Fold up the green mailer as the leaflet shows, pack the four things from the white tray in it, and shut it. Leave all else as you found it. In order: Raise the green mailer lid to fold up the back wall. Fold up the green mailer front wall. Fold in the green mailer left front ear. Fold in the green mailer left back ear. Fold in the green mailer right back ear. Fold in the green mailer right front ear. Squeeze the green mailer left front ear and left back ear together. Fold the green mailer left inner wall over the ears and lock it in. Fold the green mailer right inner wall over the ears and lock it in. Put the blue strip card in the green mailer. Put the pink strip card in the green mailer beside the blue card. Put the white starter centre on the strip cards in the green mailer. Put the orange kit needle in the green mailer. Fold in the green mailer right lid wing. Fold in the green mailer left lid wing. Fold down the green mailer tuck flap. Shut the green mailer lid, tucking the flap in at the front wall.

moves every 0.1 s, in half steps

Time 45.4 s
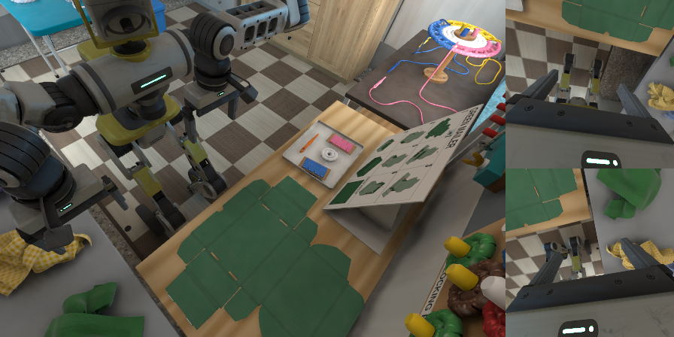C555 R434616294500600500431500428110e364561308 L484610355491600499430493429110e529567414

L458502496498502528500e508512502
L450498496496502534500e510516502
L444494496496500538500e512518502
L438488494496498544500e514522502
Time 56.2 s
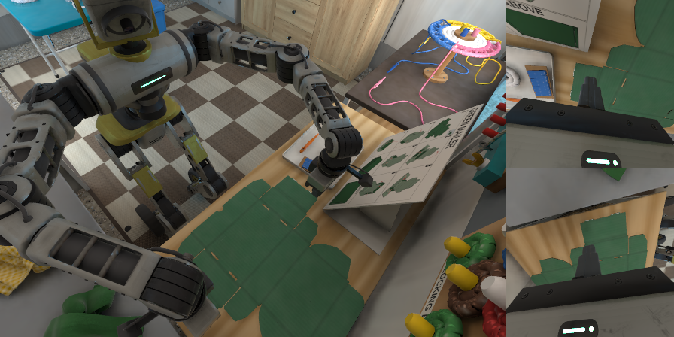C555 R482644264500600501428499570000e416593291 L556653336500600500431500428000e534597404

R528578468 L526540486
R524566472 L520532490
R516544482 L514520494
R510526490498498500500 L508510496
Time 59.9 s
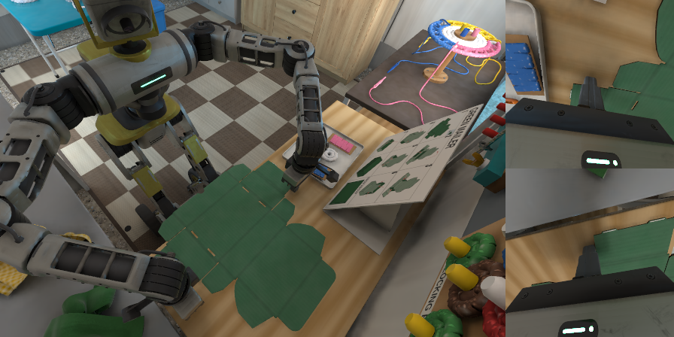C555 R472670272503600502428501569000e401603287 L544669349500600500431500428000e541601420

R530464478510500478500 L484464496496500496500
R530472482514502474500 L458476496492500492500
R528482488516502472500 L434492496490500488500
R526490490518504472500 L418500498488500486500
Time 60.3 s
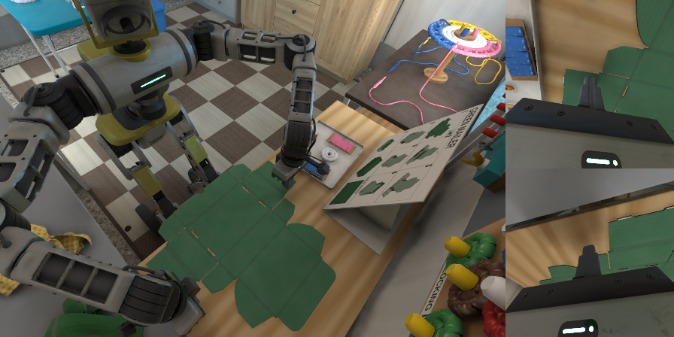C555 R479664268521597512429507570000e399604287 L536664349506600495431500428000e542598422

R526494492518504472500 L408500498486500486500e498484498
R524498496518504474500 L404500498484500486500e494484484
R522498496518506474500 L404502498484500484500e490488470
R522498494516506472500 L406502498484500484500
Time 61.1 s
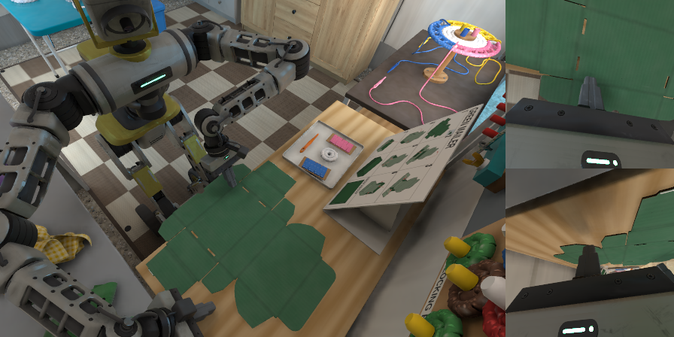C555 R488662266558576531439514578000e396615287 L496664348528592473430500428000e534595404

R524496496518506474500 L422502500488498488500e450500426
R522496494518504472500 L446512500490500492500e458504446
R520494494518504472500 L470522500494500494500
R520494494518504474500 L488530498
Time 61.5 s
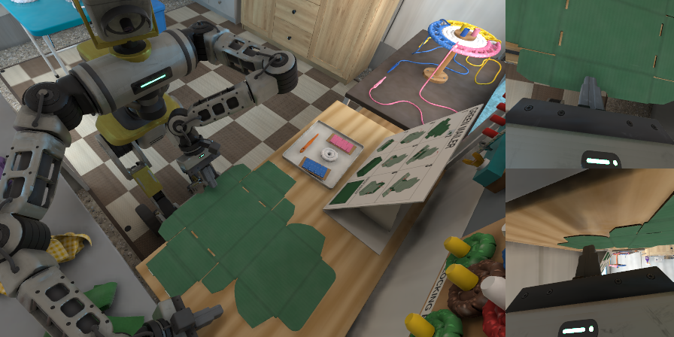C555 R494661264574554539446515583000e398621289 L481666348536587465431500428000e525596392

R520494494516504474500 L498530498
R518496494514504476500 L502526500
R514496494512504482500 L502522498
R508498496508502490500 L502516500
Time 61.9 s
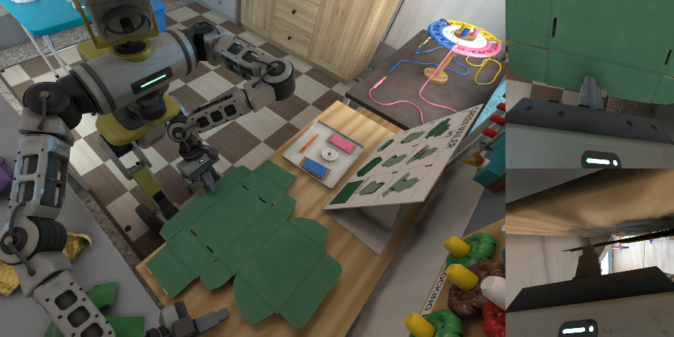C555 R497660263583538541450515586000e402627291 L481671348536586465431500428000e524600391

hold
R500500500500502498500
hold
R500500500500500500500
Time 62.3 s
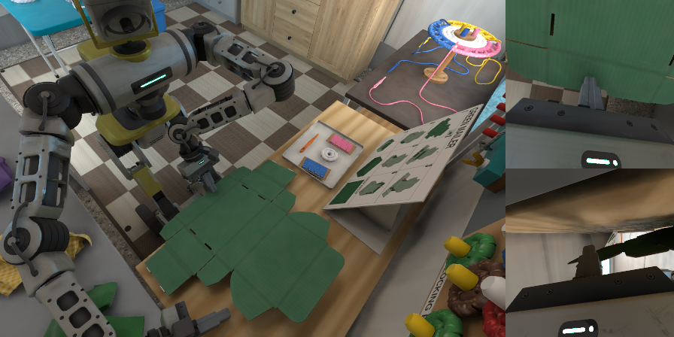C555 R498659263585533541452515586000e402628291 L481672348536586465431500428000e524600391

R500500500
hold
hold
hold
R510502504
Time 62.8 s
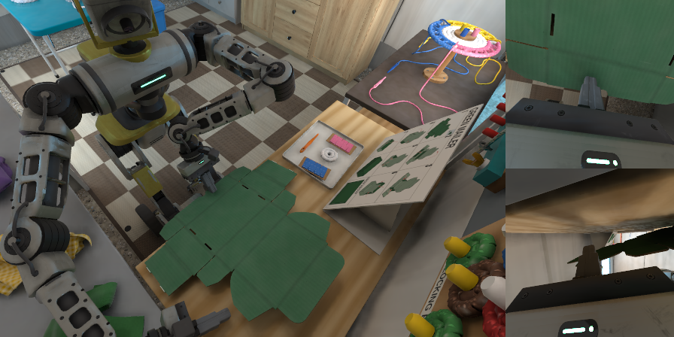C555 R498659263585534541452515586000e402628291 L481672348536586465431500428000e525600391

R522502512502500498500
R542504522504500494500
R558508530506500490500
R566508534506498488500
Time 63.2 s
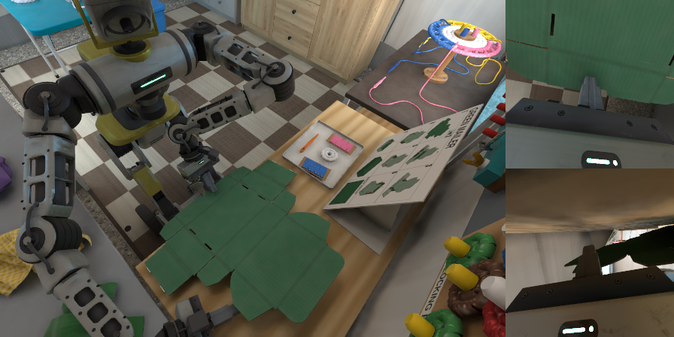C555 R506660267586529542452515587000e408630293 L481672348536586465431500428000e525600391

R562506532504498490500
R546504524502500494500 L500490500
R528502514502502496500 L500478500
R512502508 L506466494498500498500
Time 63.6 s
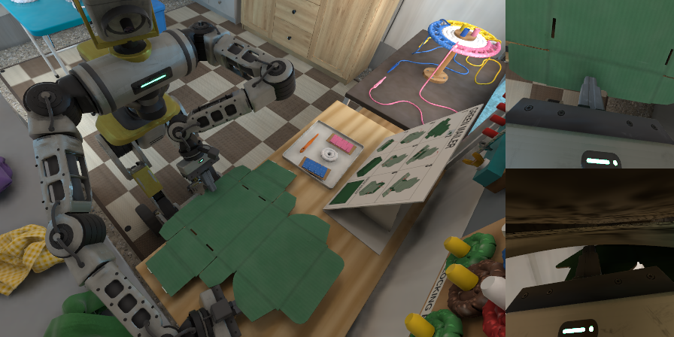C555 R516661272587523544452515587000e417632296 L481671348536587465431500428000e525599391

L514462486494500494500
R500500500 L526466472488500488500e494472500
L536476458484500482500
L542486448480500478500
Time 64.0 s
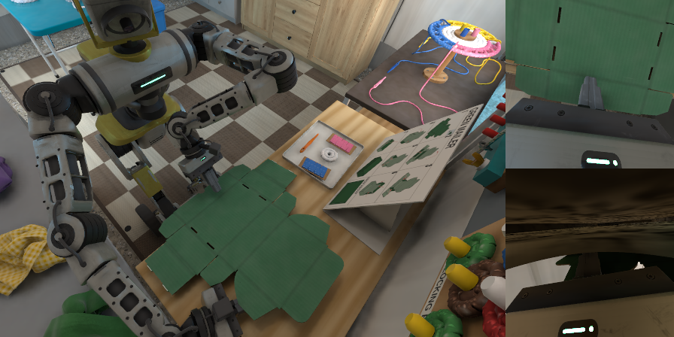C555 R517662273587523543453515587000e418633297 L485663343542581460431500428000e524594392

L544494446478500476500
L538502452480500480500
L528512464484500484500e488508486
L514528480488500488500e488516484
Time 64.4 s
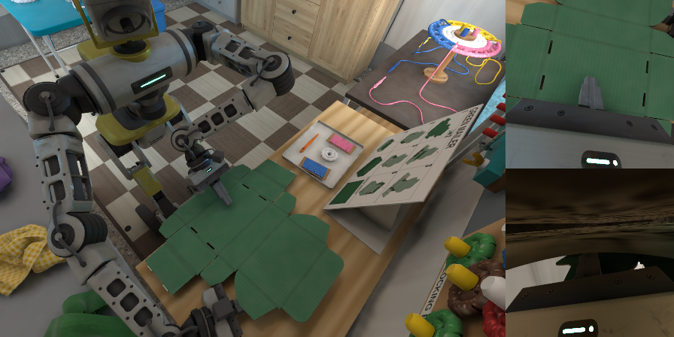C555 R517662273587523543453515587000e417633297 L495663331555566448431500428000e522595389

R500498500500498498500 L504540494494502494500e492526488
R496486504504498492500 L500540500498502498500e492524490
R490470510508496486500 L498538504500500500500e494522492
R480452518514490484500 L498532506
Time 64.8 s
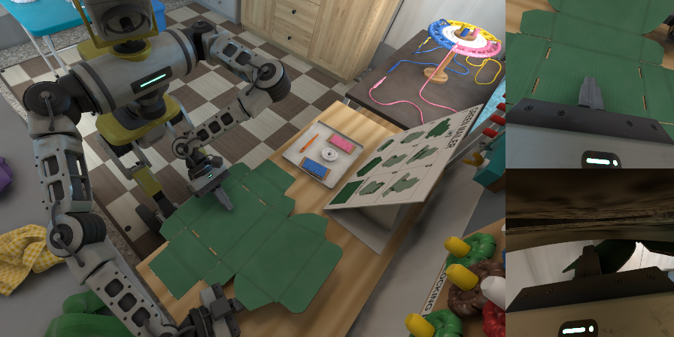C555 R516658274588516545452516587000e416633297 L495668330558559444431499428000e520598386

R470438526518484484500e466496486
R462432534516478494500
R454434542512472506500
R450444550506470516500
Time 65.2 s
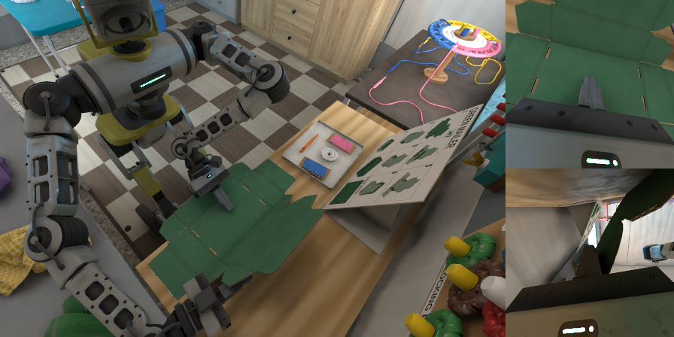C555 R508644282580506560440509579000e408631293 L495668330558558443431499428000e520599386

R446458552498472524500
R444470552492478526500
R444482554486484526500
R446494552480488526500
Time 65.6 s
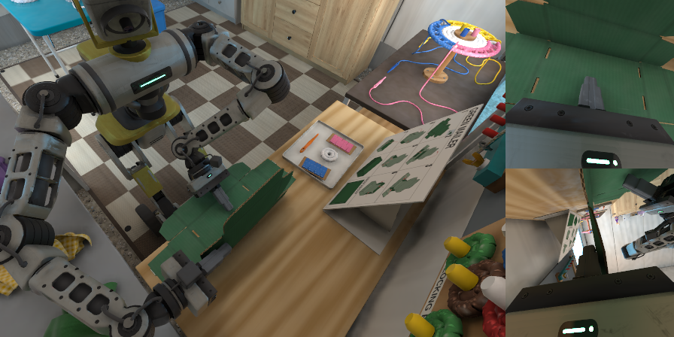C555 R495637294566524571427500568000e396623289 L495668330558558443431499428000e520599386

R448502550476494526500
R448512548474498526500
R448520548474500524500
R450530548476504520500
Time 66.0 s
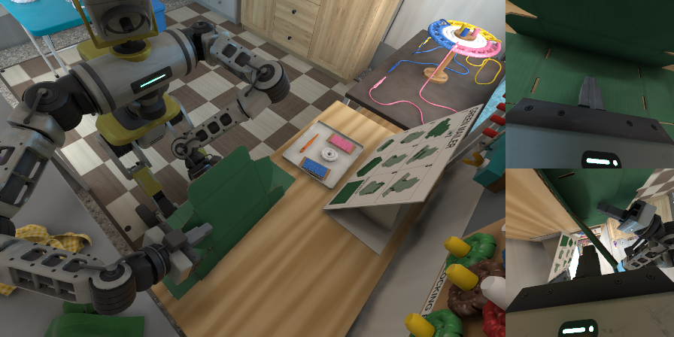C555 R483639305558550565426499567000e383615288 L495668330558558443431499428000e520599386

R452536548478504516500e448472506
R462530536486502512500e464482506
R478520518494500508500
R492508496
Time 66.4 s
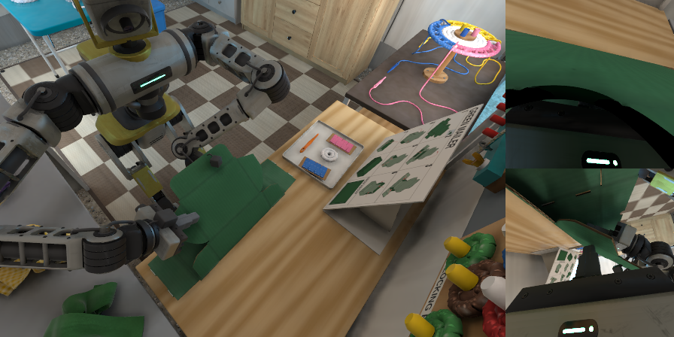C555 R475645313554562556428500569000e374612289 L495668330558558443431499428000e520599386

R500492476500500500500
R502478448502500498500
R498470424
R492474414498498504500 L502524510512500510500
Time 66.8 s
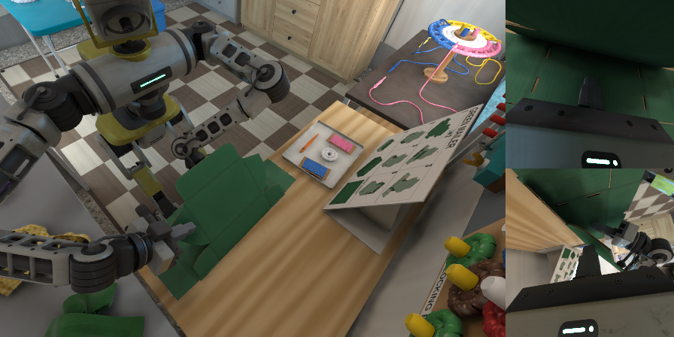C555 R475640303555561557428500569000e375611289 L495668330558558443431499428000e520599386

R486482414494500506500 L502512514518500514500
R490492436492500508500 L502496518520500518500
R498502464490500508500 L496482524520500520500
R512516498486500512500 L478480532516500516500
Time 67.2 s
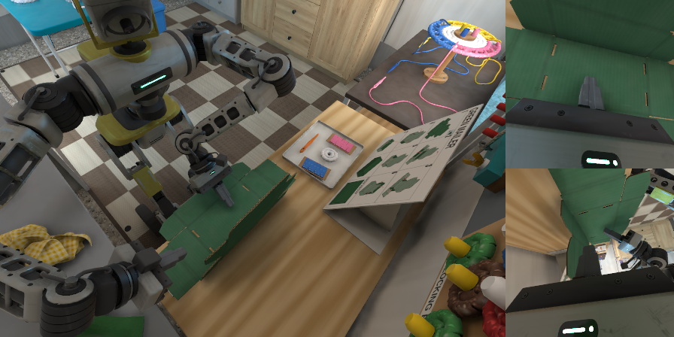C555 R472638289551567553428500569000e379609288 L495666333551570451431500428000e524595391

R520534526484500516500 L456492542512500514500e498490500
R530550546480500520500 L442502556512500514500e492498492
R538560556476500522500 L432502566514500514500e486506486
R542564560476500522500e556492496 L428504568514500514500e486512482
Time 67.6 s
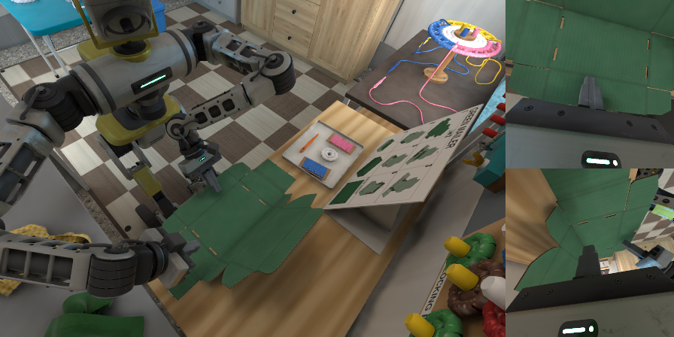C555 R479648298540581542427500569000e386609287 L483665345543580458431500428000e523595390

R544564560478500518500 L430504562514500514500e480516478
R548566560488500510500 L444506550512500512500e484516482
R550566556496500504500 L462510534508500508500e486516486
R540560542 L486518512502500502500e494514492
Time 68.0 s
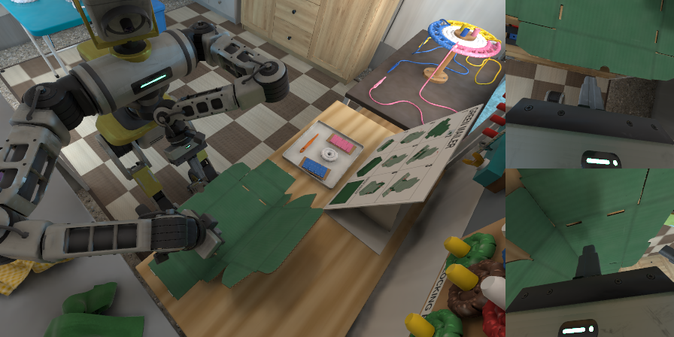C555 R489663311532589534427500569000e400610287 L471666357536587465430500428000e519598386

R524552528 L508530492498500496500e500516496
R512542512 L524542478494500494500e498516498
R506532504 L530546472492500492500
R502534502 L526538476494500494500
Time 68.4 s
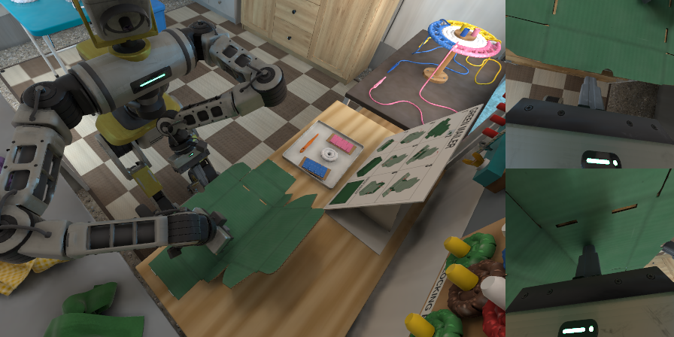C555 R493669314533588533427501569000e404613288 L474674353540583462431500428000e519602385

L518524484496500496500
L510512490
L504506494
hold
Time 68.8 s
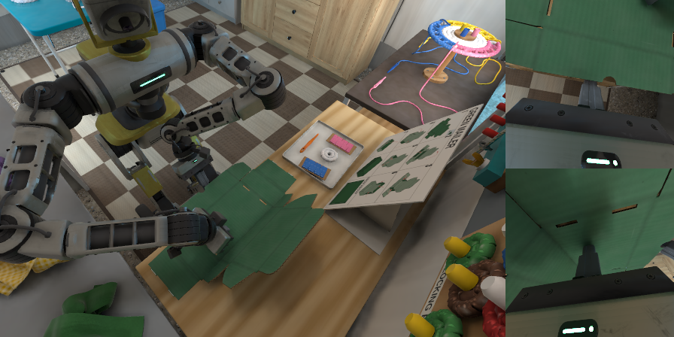C555 R493669314533588534427501569000e404613288 L477678351542582460431500428000e519603385

hold
hold
hold
L504502498
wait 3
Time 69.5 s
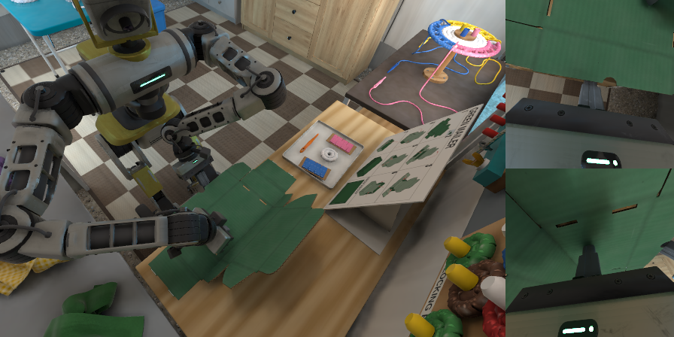C555 R493669314533588534427501569000e404613288 L477678351542582460431500428000e519603385

L504490498500498500500
L504474500
L508452496500496502500
L514436490e516454518
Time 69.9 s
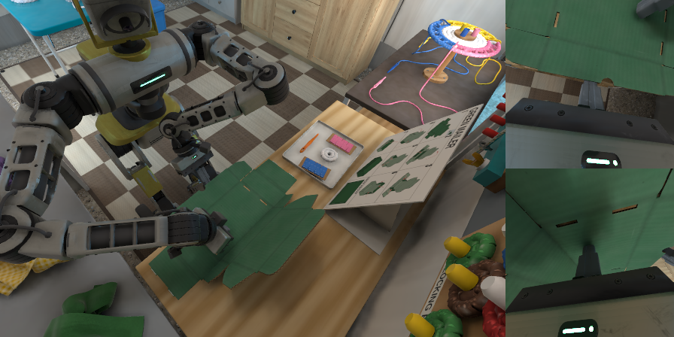C555 R493669314533588534428501569000e404613288 L478670351542582461432500426000e520600386

L528432476500498500500
L542440460
R498534504 L556466448
L560490444
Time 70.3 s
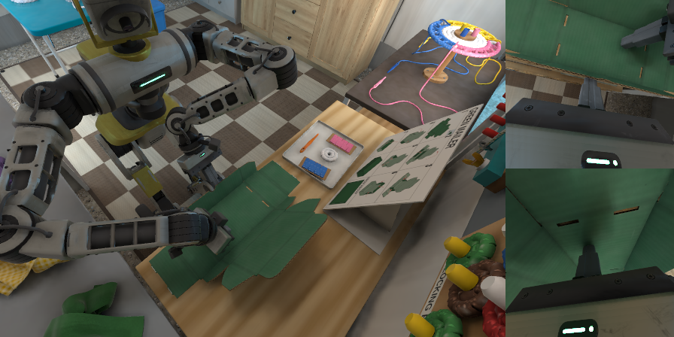C555 R494669314534588533428502569000e404613288 L486660343542582462433500426000e525592392

L552506452
L538514470e508500510
L522508494502500502500
L514498518506500506500
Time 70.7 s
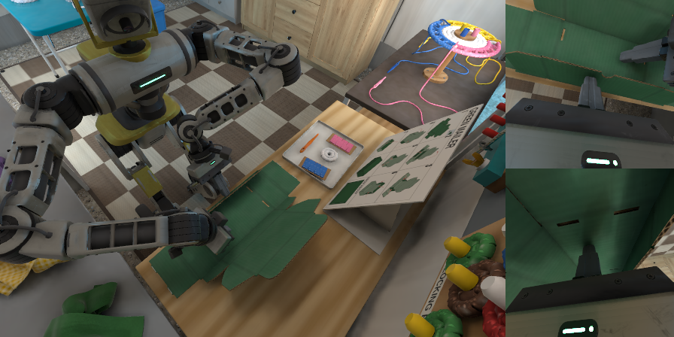C555 R494669314534588533428502569000e404613288 L492661339541583463432500426000e527592395

L514492548512500514500
L516488568518500518500
L520494578520498522500
L524502580520498524500
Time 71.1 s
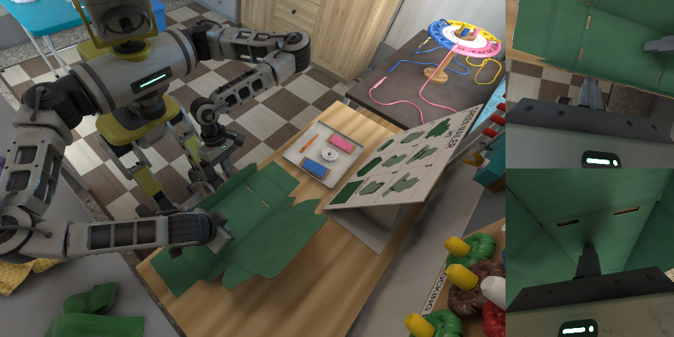C555 R494669314534588533428502569000e404613288 L496659355528592474433500426000e535591408

L528512578522500524500e536506586
L528520570522500522500e530508582
L522520548516500516500
L514516528510500510500
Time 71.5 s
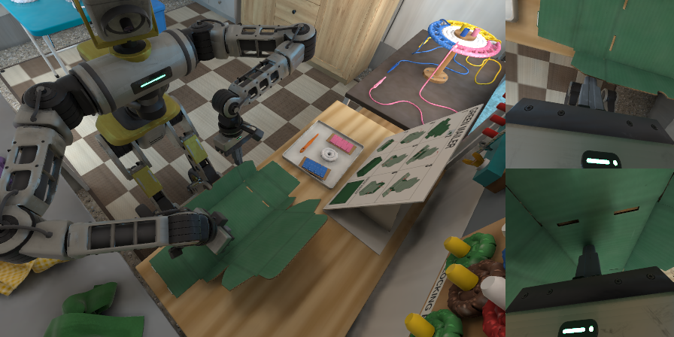C555 R494669314534588533428502569000e404613288 L501662368515598486433500426000e542593425

L508510512506500506500
hold
L504502500
L502502500
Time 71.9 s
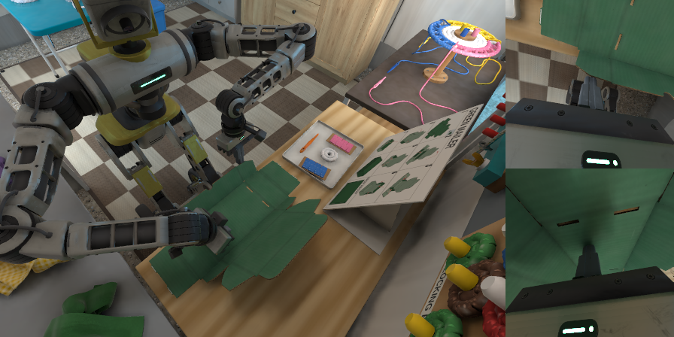C555 R494669314534588533428502569000e404613288 L501663369513598488433500426000e542594427

hold
hold
L512508492502502502500
L524514486502504502500
L538516480504506504500
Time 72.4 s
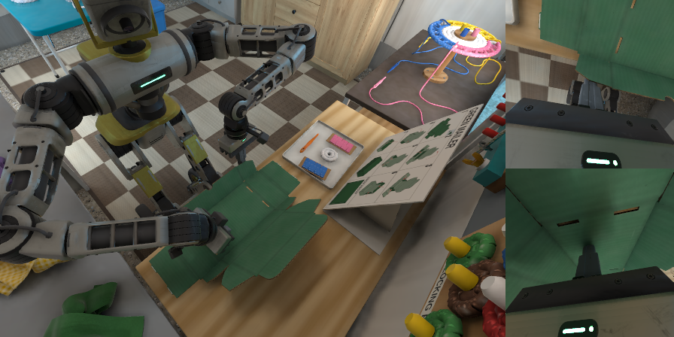C555 R494669314534588533428502569000e404613288 L504664368512599488432500427000e543595428

L546514470504506504500
L544502456500504500500
R496534504502500506500 L534494448
L508488434e486490446
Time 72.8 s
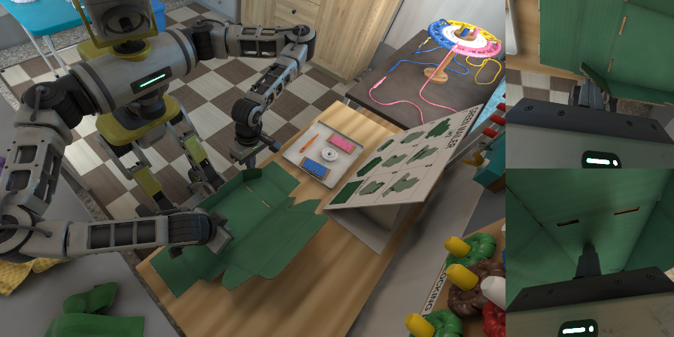C555 R494669314534588533428502569000e404613288 L511662359510599488429499430000e542595426

L478488430502498500500e478484428
L454496444504498504500
L442510460506500508500
L448518480506500506500
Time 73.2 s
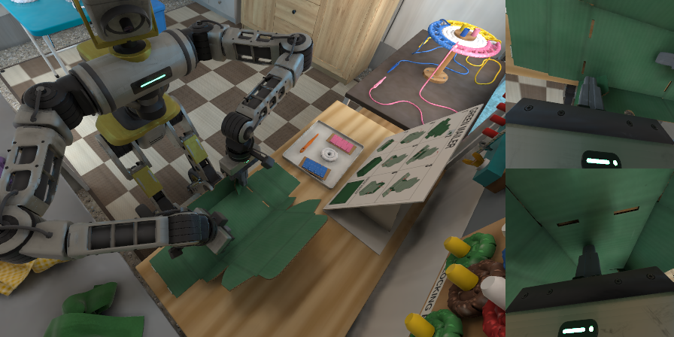C555 R494669314534588533428502569000e404613288 L504661348509599491429500429000e537594411

L464518496504500504500
L490504500498502504500
L512486496494504506500
L534464490490506510500
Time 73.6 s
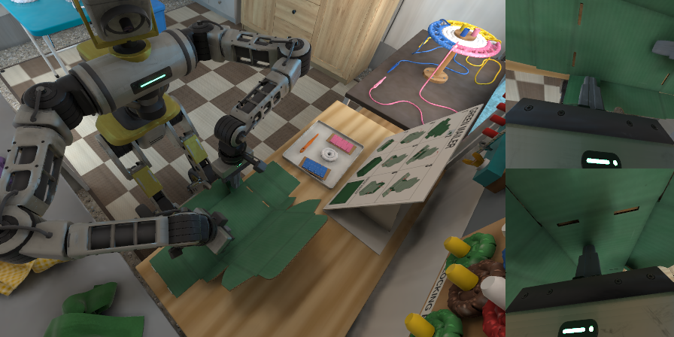C555 R494669314534588533428502569000e404613288 L499662347505600491428497430000e537595410

L550452488488508514500
L562462494484508516500
L568480502480508518500
L574496510476510520500
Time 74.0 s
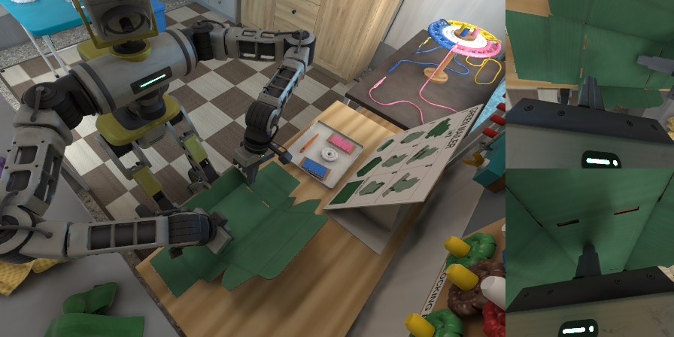C555 R494669314534588533428502569000e404613288 L511654346492597479426480436000e542597424

L578506516474510522500
L580510518474510524500e510536586
L580510516474512522500e504530570
L578512508474512520500
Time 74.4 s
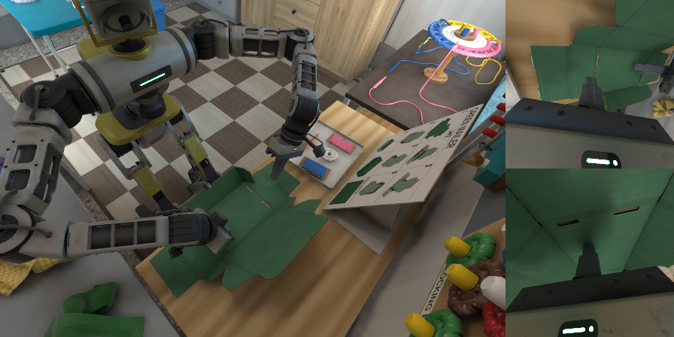C555 R494669314534588533428502569000e404613288 L529655350473588462426455449000e545604443

L576516496474510520500
L572522472474512518500
L562532452474512516500
L542534450480510512500
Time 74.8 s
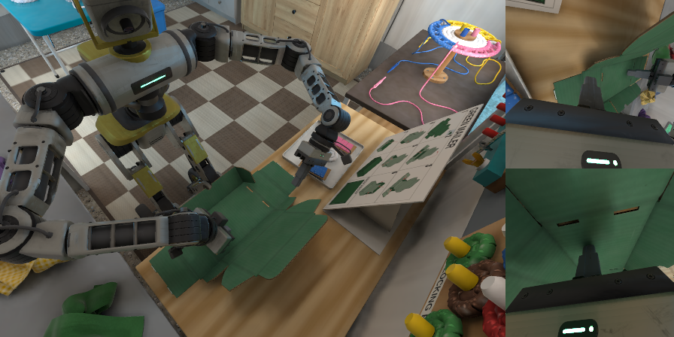C555 R494669314534588533428502569000e404613288 L544659345457574448431436466000e544614441

L520532456486506506500
L488534458
L466538462
L462530474498502496500
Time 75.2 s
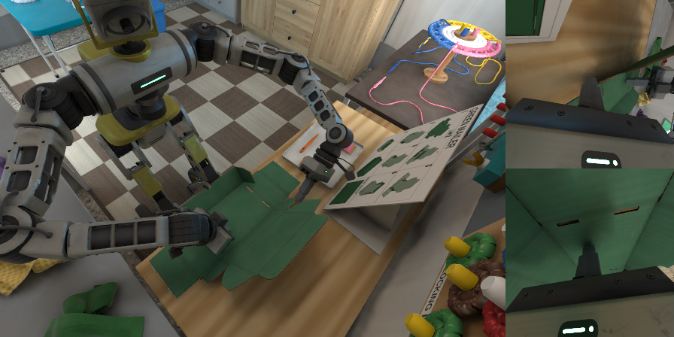C555 R494669314534588533428502569000e404613288 L545665337455569443432433471000e543620434

L448524486496506494500e500502504
L440518498494510486500
R498534506 L434508506492512478500
R502534508 L440504510494512470500
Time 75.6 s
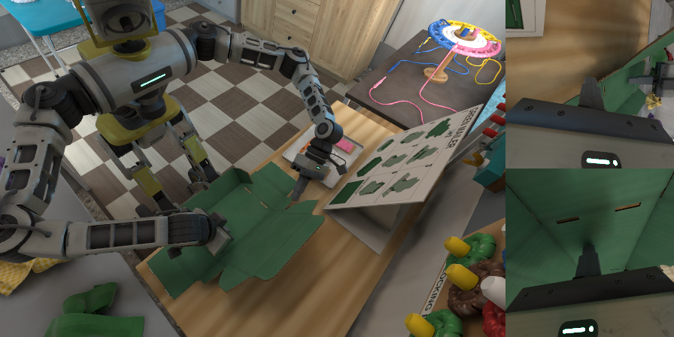C555 R493669313533588533428501569000e404613288 L541663338464570439423441477000e543617441

L440508508498512468500
R500534508 L452502498500510466500
L474486502500508466500
L476488498502510466500
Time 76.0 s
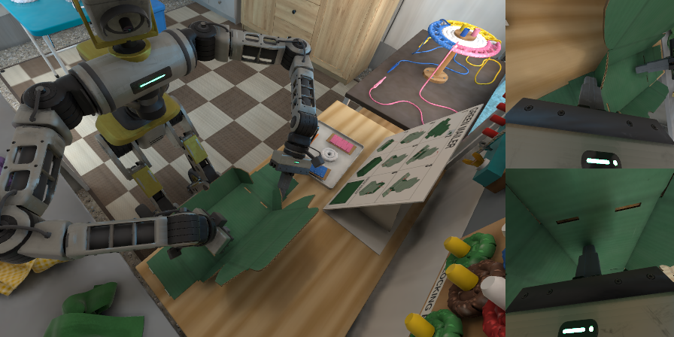C555 R493669313534588533428501569000e404613288 L531662339479577440409462484000e544612443

R500534508 L476492496506512466500
R498534508 L474494490510514468500
L476496486514514472500
L478498482516516474500
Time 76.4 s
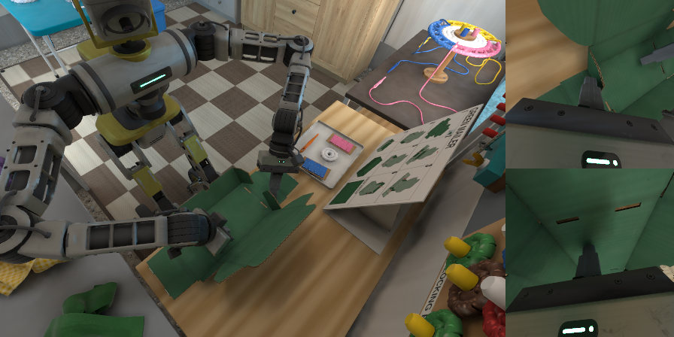C555 R493669313533588533428501569000e404613288 L525660337493584447401487492000e544607437

R500534508e506512502 L480500480518518474500e494472440
L482504476520518476500e490470436
L484508472522520480500
L488510470524522484500
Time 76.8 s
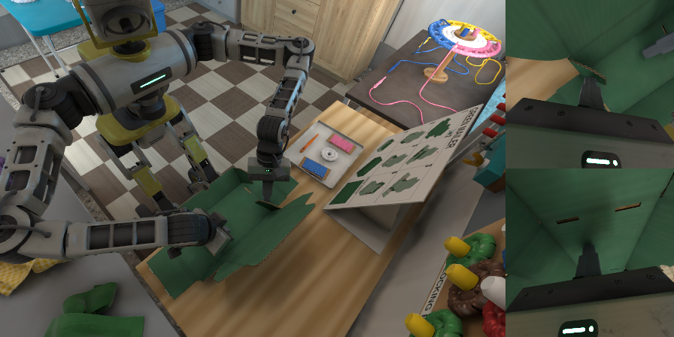C555 R493669313533588533428501569000e404613288 L521660333502591458400504503000e542602422

L492512470524522486500
L498516468520522490500
L504518468516522494500
L504510480510518498500
